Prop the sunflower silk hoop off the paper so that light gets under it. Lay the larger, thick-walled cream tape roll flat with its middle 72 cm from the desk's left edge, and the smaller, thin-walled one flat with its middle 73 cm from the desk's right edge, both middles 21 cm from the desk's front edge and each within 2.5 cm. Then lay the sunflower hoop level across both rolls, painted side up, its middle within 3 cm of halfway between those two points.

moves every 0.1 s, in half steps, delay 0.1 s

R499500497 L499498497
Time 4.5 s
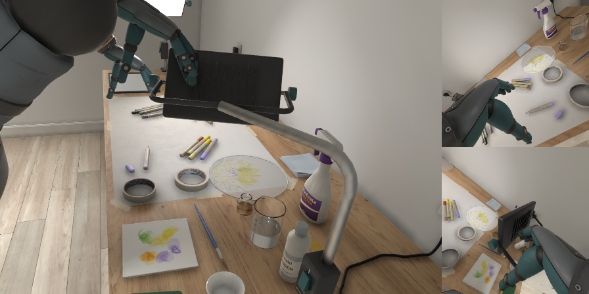C529 R474546395500600499595500531096t515488623i521606624m504606625r487607622l472604602e468510323 L443585472500600500405500469096t515512623i521394624m504394625r487393622l472396602e369578459

R499498497
Re496506503 Le503500504
R497498496e494514504 Le503504508
Re491520505 L497496496e504504511
Re488522505 Le505504512
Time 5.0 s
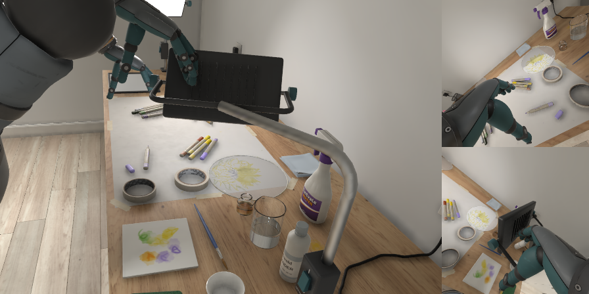C529 R474546395500600499595500531096t515488623i521606624m504606625r487607622l472604602e467511323 L443585472500600500405500469096t515512623i521394624m504394625r487393622l472396602e370579460

Re488524505 Le505504512
Re488526507 Le505504512
Re488526507 L498498499e505504509
Re488524507 Le503504508
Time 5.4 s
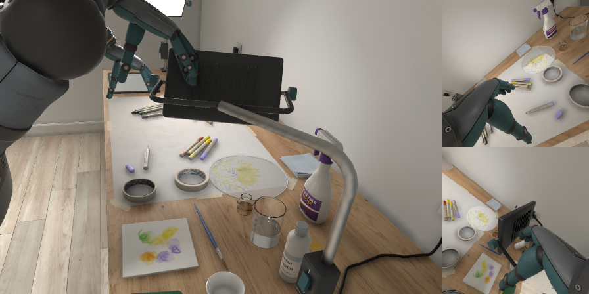C529 R474546396500600499595500531096t515488623i521606624m504606625r487607622l472604602e465516324 L443585472500600500405500469096t515512623i521394624m504394625r487393622l472396602e371580462

Re490520506 L499498497e502502505
R499500497e493514505 L499500497e501502503
R499502497e496510505
hold
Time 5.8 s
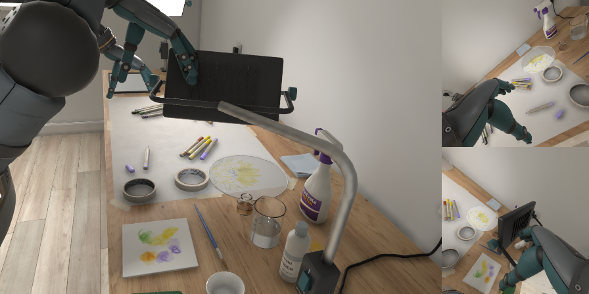C529 R474546395500600499595500531096t515488623i521606624m504606625r487607622l472604602e463520325 L443585472500600500405500469096t515512623i521394624m504394625r487393622l472396602e371581464

hold
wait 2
Li500499500
Lt500505498i500493497m500497498r500499500
Lt500513493i500485492m500489494r500493496l500497498
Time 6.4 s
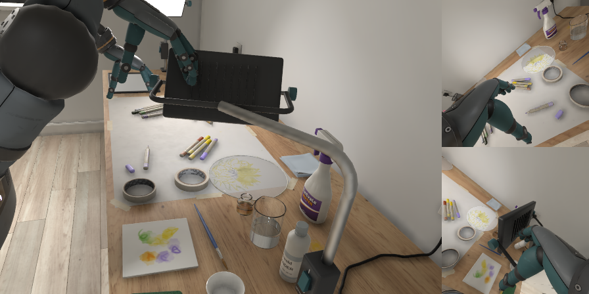C529 R474546396500600499595500531096t515488623i521606624m504606625r487607622l472604602e462521325 L443585472500600500405500469096t515512623i521394624m504394625r487393622l472396602e371581464

Lt500519488i500480487m500483489r500487492l499491494
Lt500519487i500482486m500483488r500484489l498483486
Lt498512489i500489490r500484488l498482484
Lt500506494i500494493m500492493
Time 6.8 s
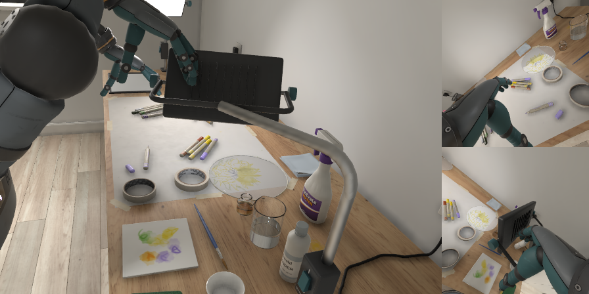C529 R474546396500600499595500531096t515488623i521606624m504606625r487607622l472604602e462521325 L443585472500600500405500469096t515531613i521376614m504378615r487381614l471387596e371581464

Lr500493494
Ll499497497
L502504496502500496500t500496504i500506505m500505505r500506505l502505505
L512516495504498491500t500490508i500512510m500512510r500513510l502510511
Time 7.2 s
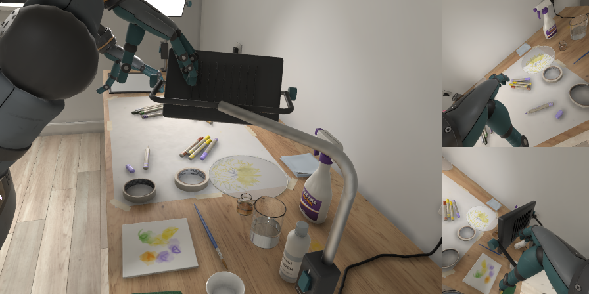C529 R474546396500600499595500531096t515488623i521606624m504606625r487607622l472604602e462521325 L443585472500600500405500469096t515536607i521371607m504370608r487369605l470376585e371581464

L524532492508494484500t500488509m500512510r500513510l502509509
L537548489509492478500t500490507i500512508m500512508r500511508l501509508
L545556484511490472500t500493504i500505503m500506503r500505503l500504503
L550558480513490469500t500495503i500504503m500505503r500504502l500503503
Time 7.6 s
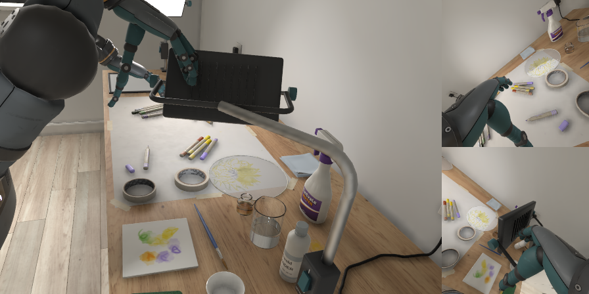C529 R474546395500600499595500531096t515488623i521606624m504606625r487607622l472604602e462521325 L449592471511599505407512466096t515525616i521383617m504383619r487383616l472387595e371590461

L552556474513490469500t500496502i500502502r500502501
L553552468511490472500t500500501i500500501m500501501
L555546464507492481500t500494501i500508503m500504501
L552538465498492499500t500502499i500501501m501500500e530480521
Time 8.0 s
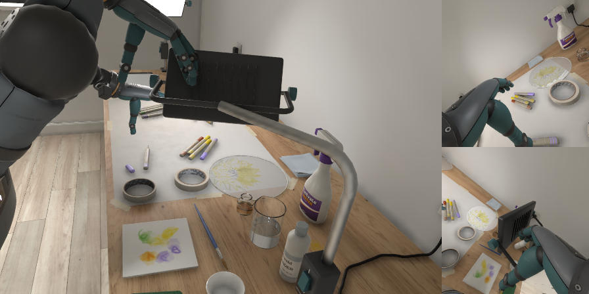C529 R474546395500600499595500531096t515488623i521606624m504606625r487607622l472604602e462521325 L461604466532593515415536461096t515519619i521387620m504388622r487387618l472390598e369604454

L550530471491492514500t500499500m500499500e551452542
L545528475489492519500e567458537
L542526474489494519500e575484519
R497498496 L542524469490494520500e586512502
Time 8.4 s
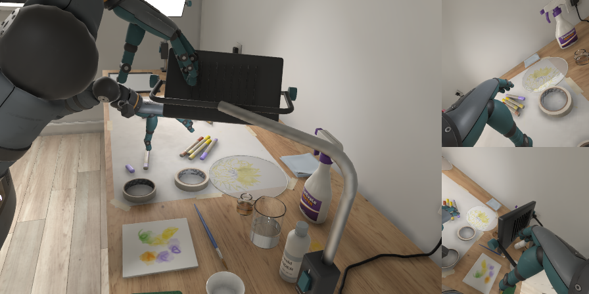C529 R474546396500600499595500531096t515488623i521606624m504606625r487607622l472604602e462521325 L473612460526596513416529454096t515518619i521388621m504388622r487387618l472390598e380598460

L543522466490494520500
L551522460488494521500
L555524456488494521500
L543518461491494518500
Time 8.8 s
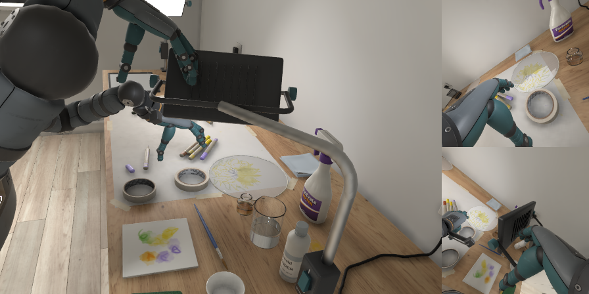C529 R474546396500600499595500531096t515488623i521606624m504606625r487607622l472604602e462521325 L482618452510599505415511448096t515518620i521388621m504387622r487387618l472390598e400602458

L529510472495496511500
L514504485
L503500495499500502500
hold
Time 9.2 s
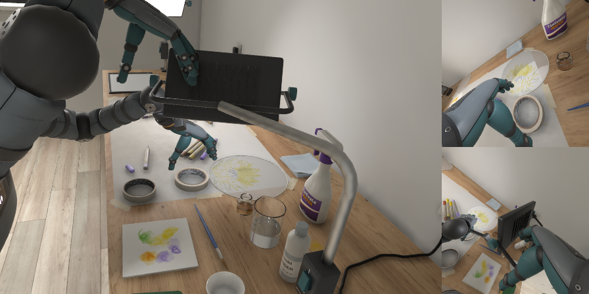C529 R474546395500600499595500531096t515488623i521606624m504606625r487607622l472604602e462521325 L489621446500600501416501446096t515518620i521388621m504387622r487387618l472390598e413604453

hold
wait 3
L497498496
hold
hold
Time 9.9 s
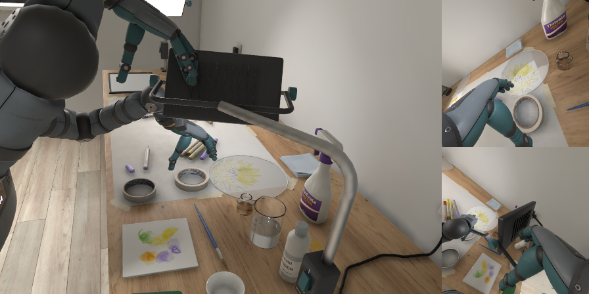C529 R474546396500600499595500531096t515488623i521606624m504606625r487607622l472604602e462521325 L489621446500600500416500446096t515518620i521388621m504387622r487387618l472390598e413604453

hold
L498518499
L500538500
L501546498
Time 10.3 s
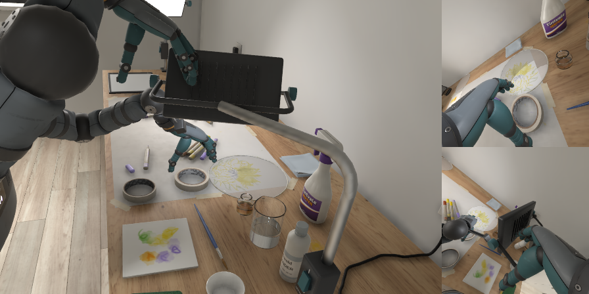C529 R474546395500600499595500531096t515488623i521606624m504606625r487607622l472604602e462521325 L489623446499600500416500446096t515518620i521388621m504387622r487387618l472390598e412604453

L501544498
L499536497
L499528497
L499516497
